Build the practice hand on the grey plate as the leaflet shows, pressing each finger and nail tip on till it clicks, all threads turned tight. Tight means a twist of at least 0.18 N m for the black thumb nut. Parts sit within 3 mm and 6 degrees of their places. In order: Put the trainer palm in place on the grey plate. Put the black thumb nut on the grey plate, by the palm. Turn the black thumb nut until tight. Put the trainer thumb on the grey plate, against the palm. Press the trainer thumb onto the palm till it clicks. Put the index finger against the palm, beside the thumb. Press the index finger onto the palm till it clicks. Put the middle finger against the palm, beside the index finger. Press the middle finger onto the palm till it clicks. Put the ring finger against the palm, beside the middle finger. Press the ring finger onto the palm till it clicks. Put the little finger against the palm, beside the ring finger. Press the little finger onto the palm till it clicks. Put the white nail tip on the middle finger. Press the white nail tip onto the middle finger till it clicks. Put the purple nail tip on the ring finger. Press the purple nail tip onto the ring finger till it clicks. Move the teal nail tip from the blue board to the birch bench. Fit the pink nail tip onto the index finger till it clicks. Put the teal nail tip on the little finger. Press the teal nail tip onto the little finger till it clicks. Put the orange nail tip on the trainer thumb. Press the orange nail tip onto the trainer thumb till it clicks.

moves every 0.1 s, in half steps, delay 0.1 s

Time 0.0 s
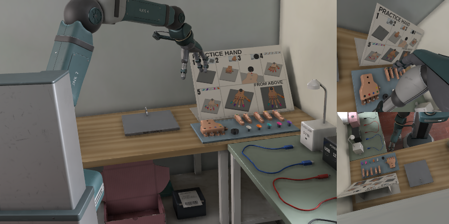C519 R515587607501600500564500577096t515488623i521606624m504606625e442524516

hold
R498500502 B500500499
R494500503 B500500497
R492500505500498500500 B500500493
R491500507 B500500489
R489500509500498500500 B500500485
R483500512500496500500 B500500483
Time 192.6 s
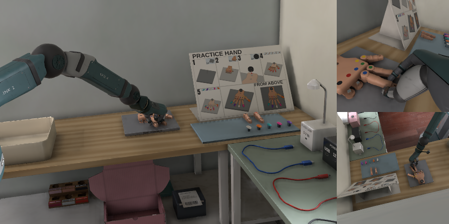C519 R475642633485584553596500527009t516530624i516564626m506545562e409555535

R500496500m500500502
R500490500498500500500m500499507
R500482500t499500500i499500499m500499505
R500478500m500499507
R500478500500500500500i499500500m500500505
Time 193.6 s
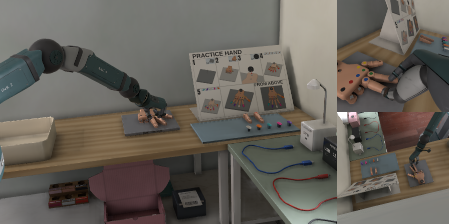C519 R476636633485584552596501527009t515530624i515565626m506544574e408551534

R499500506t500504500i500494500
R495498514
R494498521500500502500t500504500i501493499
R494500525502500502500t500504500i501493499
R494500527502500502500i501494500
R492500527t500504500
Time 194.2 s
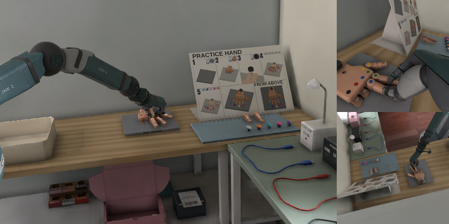C519 R474636638484583553596502527000t515535624i516556625m506544574e408555537

R492498527502498502500t500504500i501496500
R492500527t500504500
R494500525t500504500
R496500520t500504500
R495498516500500502500t500502499i500497499
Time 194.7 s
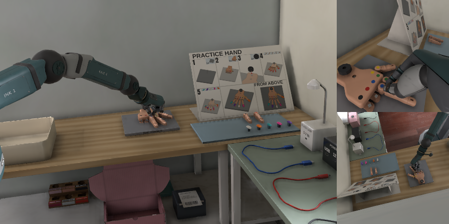C519 R473636645482583553596503528000t515539625i517552626m506544574e407561539

R497500510t500508497i501490497m500500498
R499500506t500504498i500494498m500500497
Rt500504499m500500497
Rm500500497
Rm500500497
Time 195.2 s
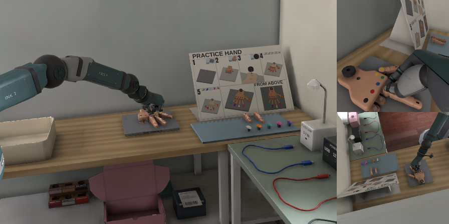C519 R472636647481582553596503529000t515540624i517551625m506544570e407563540

hold
R500504500t501504499i501496499
R500508500
R500510500
R500510500
R500510500
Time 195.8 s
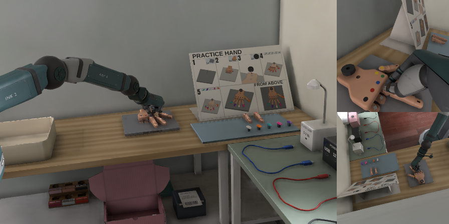C519 R472637647481582553596503529000t515540625i517551625m506544569e407565540

R500512500t500503499i500497499
R500516500t500509496i501491496
R500518500t501516493i503484493m500500498
R500522500t501517492i504483492m500500497
R500524500
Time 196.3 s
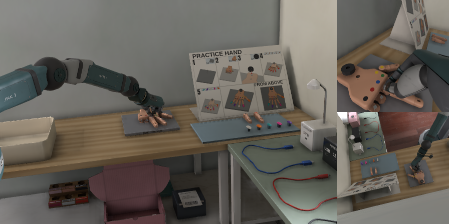C519 R472638647481582554596503528000t517540624i517549625m506544567e407565540

R500528500t500517493m500500497
R500530500
R500526500t500518493i503484493m500501498
R500520500
R500516500t500519494i503483493m500501499
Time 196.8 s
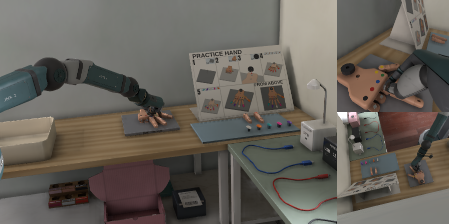C519 R472638646482582554596503528000t517540623i517549625m506545564e407566540

R500510500
R500506500
R500502502t500514496i502487495
R500498500t500511496i501490496m500500501
R500494500t500508498i500493498m500499502
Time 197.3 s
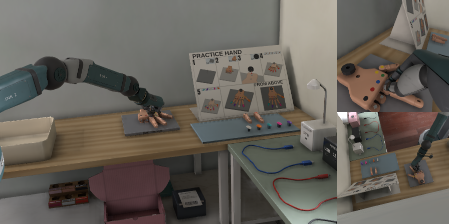C519 R472638647481582553596504529000t516541625i519550625m506545563e407565540

R500488500t499502500i498500500m500499505
R500486500t500505499i500498500m500499506
R500486498t502520492i503482492m500500503
R500490498t501513495i502487495m500500497
R500492500t500505498i500496498m500500497
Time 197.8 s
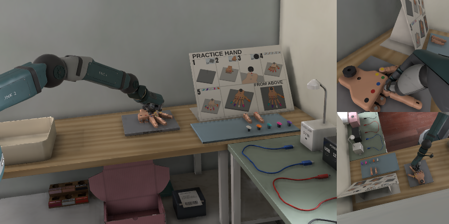C519 R472635647481582553596504529000t515542624i517551625m506544568e407563540

Rt501504499i501496499m500500497
Rt501504498i501496499m500501500
Ri501496499m500500501
R500496500t501503499m500500502
R500480500t500495500i499505501m500499503
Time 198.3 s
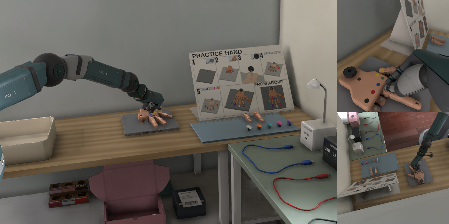C519 R472634647481582553596504529000t515540624i517551626m506544566e407562540

R500458498t500481501i498521502m500499505
R489432491496496496500t500472500i498530501m500500506
R476420482491488493500t500475500i498529500m500500505
R457438470485480487500t500486499i499519498m500500502
R442468461481472484500i500506498m500500501
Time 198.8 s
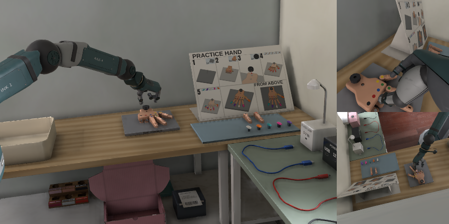C519 R468619643482586548593500536036t515512625i515583627m506543573e404548536

R434486456476468482500m500500501
R432488454476466482500
R434490454476466482500
R434490454476464482500t500501500i500499499
R432490456476464482500
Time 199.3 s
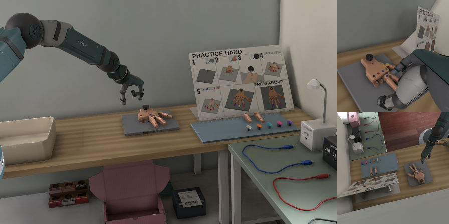C519 R451617630486596525579495561037t515511624i515582626m506543574e395530530

R432490454478464482500
R434490456479464484500
R436490455479464484500
R442490461481466486500
R449492466485472487500
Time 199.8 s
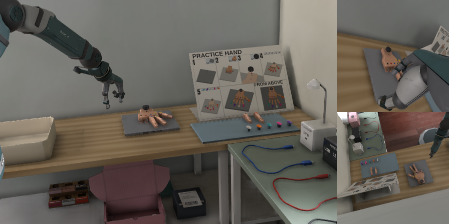C519 R436614618497600506555497583036t515512624i515582625m506543574e387518523

R462494477489478491500
R475496484492486495500
R487498491
R494498499498498500500
R498500500
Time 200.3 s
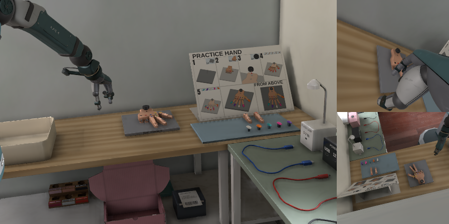C519 R430613614501600500546500589036t515512624i515582625m506543574e384515520

hold
B501500500
B510500497
B524500493
B537500490
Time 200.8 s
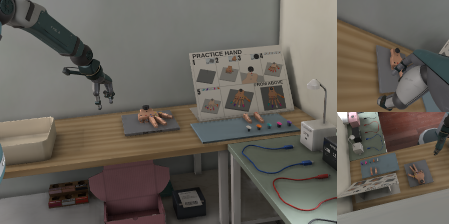C519 R435613614502600500546500589036t515512624i515582625m506543574e389515521

B539500489
B529500491
B515500496
B515500502
B526500508
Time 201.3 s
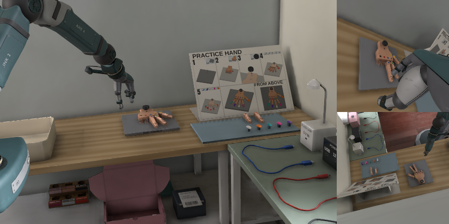C519 R451613614502600499548500588036t515512624i515582625m506543574e403515522

B538500511
B538500511
B526500508
hold
hold
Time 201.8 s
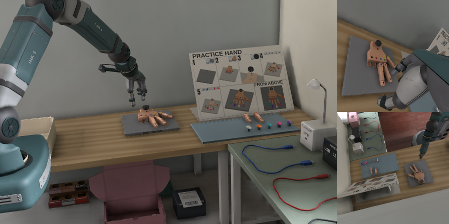C519 R462613619501600499545500589036t515512624i515582625m506543574e416515525

hold
hold
hold
hold
R491500517500498500500
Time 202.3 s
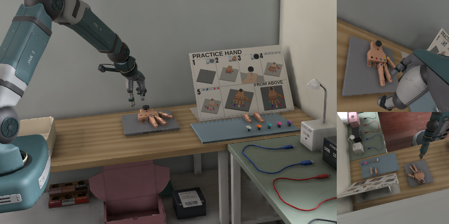C519 R461613619501600499545500589036t515512624i515582625m506543574e415515525

R483502536500494500500
R469502561500490500500
R461500578500488500500
R452498593500486500500
R447500601500486500500
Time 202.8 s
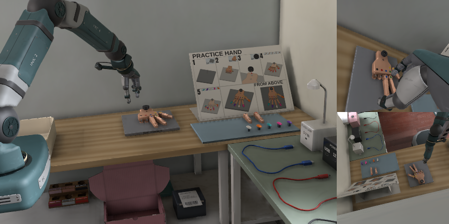C519 R453613635501600499538500593036t515512624i515582625m506543574e414522534

R445504605500486500500
R445512603502486500500
R450538593502488500500
R457564578502492500500
R469580557502496502500
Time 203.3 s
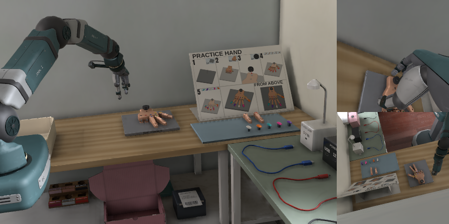C519 R441620659501600498527501596036t515512624i515582625m506543574e411542550

R477578540
R486560525
R489540517
R495518508502500500500
hold
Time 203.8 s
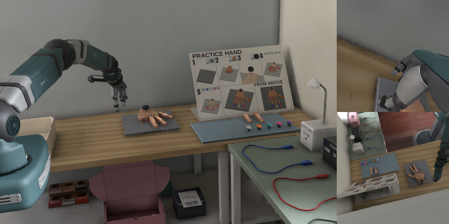C519 R437634666500600499526501596036t515512624i515582625m506543574e411555555

hold
R501510506
R501520512
R501532516
R501534516502500500500
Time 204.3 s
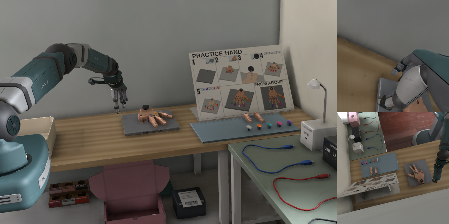C519 R437637668500600499526501596036t515512624i515582625m506543574e411561557

R501536512
R503534508
R502528504
R500520500
R500510500
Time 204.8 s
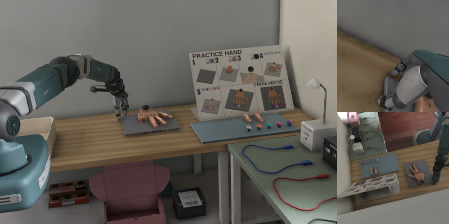C519 R438645670500600500526500596036t515512624i515582625m506543574e411569558

hold
R500500500
hold
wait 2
R501500494
R503500486
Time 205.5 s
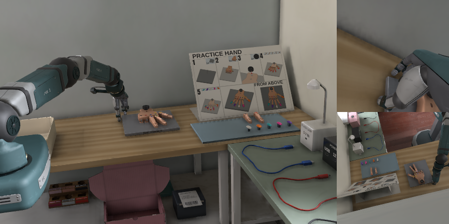C519 R438646669500600500526500596036t515512624i515582625m506543574e411569558

R500498482
R498498480
R496500480
R494500478
R494500476i500492501
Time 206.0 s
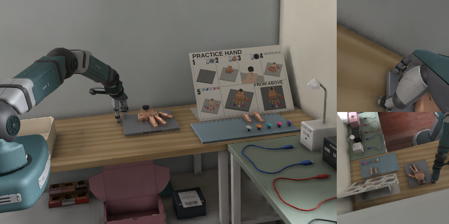C519 R437645665500600501526499596040t515512624i515591625m506543574e411560557

R494500472i500488501
R493500468i500482501
R493500466i500477501
R495502464i500473500
R497502462i501470500
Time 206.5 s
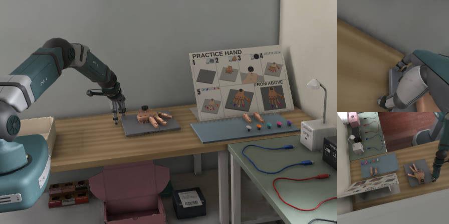C519 R435645660501600501526499597043t515512624i515597624m506543574e410552554

R499500460i501468499
R501500460498502502500t501500500i501467498
R501502460i500468497
R503502462i500470496
R505502461i499472495
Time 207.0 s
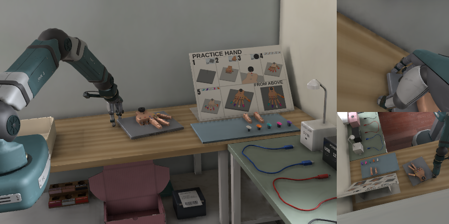C519 R433645653500600501526499596037t515512624i517583626m506543574e410545552

R507502463498502500500i499474495
R507502465
R509500469498504502500i500479496
R510500471i500482497
R510500475i500484497
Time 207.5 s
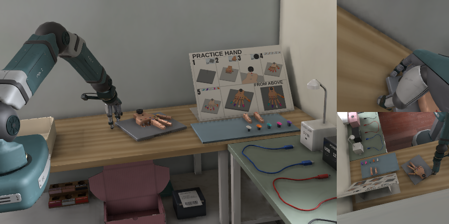C519 R433645648500600501527499596032t515512624i516574625m506543574e410541549

R510500479i500486497
Ri500488498
Ri500489498
Ri499491499
Ri499493499
Ri499494499
Ri499495499
Ri498496499
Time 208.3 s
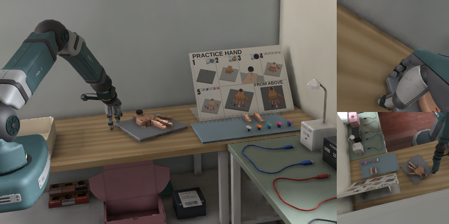C519 R433645646500600500527500596033t515512624i515576625m506543574e410540549

Ri498497499
Ri498498499
R506498501i498498500
R503494510500500500500i498499500
R501484510i498500500
R501470506500500500500i499501500
R504456496i501504500
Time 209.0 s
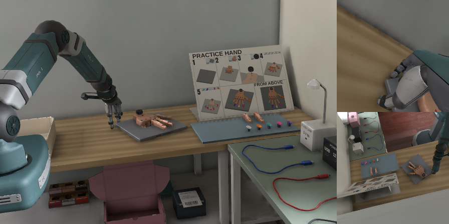C519 R433643647500600500527500596033t515512624i514577625m506543574e409539549

R505446490500502500500i502505500
R508446481
R512452477500502500500
R513470483500502500500
hold
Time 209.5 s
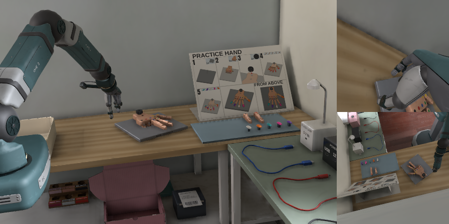C519 R435631643500600501528499596036t515512624i515582625m506543574e409530543

hold
hold
R515498493500506502500t500505500i500496500
R533498483503514506500t500513500i500488500
R554496473507522507500i500488500
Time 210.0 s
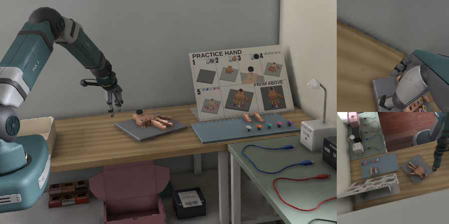C519 R437630642499600501531500595032t515514624i515580625m506543574e410530542

R571496466509528509500t500511500i500489500
R585494459509534511500t500508498i500491498m500500499
R595494456511538513500t500501500i500497500m500501500
R596494453511538513500t500504499i500494499
R598494451511538511500t502518495i503482495m500500498
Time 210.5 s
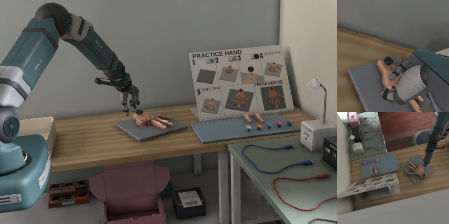C519 R456629634491599510557496582012t516527624i516566625m506544574e418527537

R598494451511538511500t500503500i500497500m500499500
R598494451513538511500t500511497i501490497m500500498
R598494451513538511500t499489503i498512503m500500501
R598494451515538511500t499491502m500500501
R598494451515538511500
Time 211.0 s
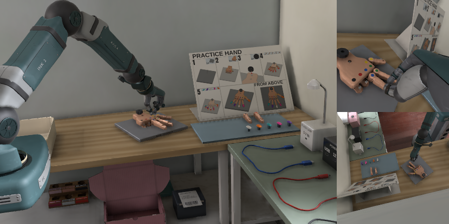C519 R480628622486596525581496559002t516534623i516559624m506544573e427526531

R594496450515536511500
R586496454513532509500
R575496461513528509500
R556496471508522505500
R538498479506514503500
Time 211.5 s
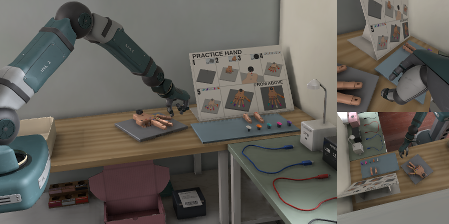C519 R501626613487591540595499533012t515527624i515566625m506543574e435528526

R519498488
hold
hold
R502500498
hold
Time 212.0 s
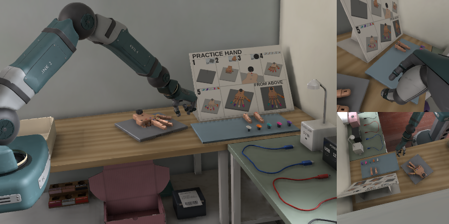C519 R505626611488590542596499529012t515527624i515566625m506543574e436528526

hold
B504500500
B515500498
B531500497
B546500497
B556500497
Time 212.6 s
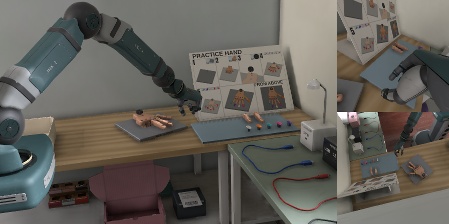C519 R514626610489590543596499528012t515527624i515566625m506543574e447528527

B559500496
B557500495
B549500496
B537500496
B520500498
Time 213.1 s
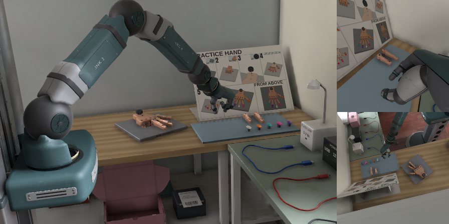C519 R544626613489590543596499526012t515527624i515566625m506543574e474528530

B511500500
B516500501
B531500502
B546500505
B555501507
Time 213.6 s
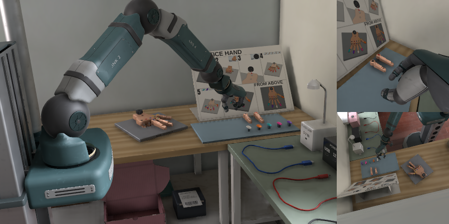C519 R555626615490590543596499526013t515527624i515566625m506543574e486528532

B559501508
B556501506
B548500504
B536500503
B520500502
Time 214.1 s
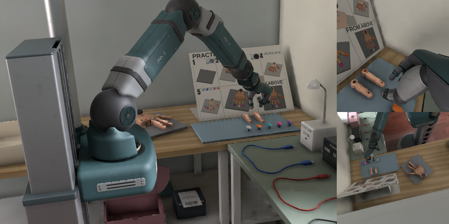C519 R579626622488590542596499528012t515527624i515566625m506543574e511528538

hold
hold
hold
hold
hold
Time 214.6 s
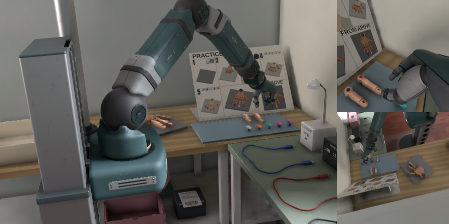C519 R581626623488590542596499529012t515527624i515566625m506543574e512528538

hold
R497512506506504501500
R495526514512508503500
R492542523519514506500
R490546529523516508500
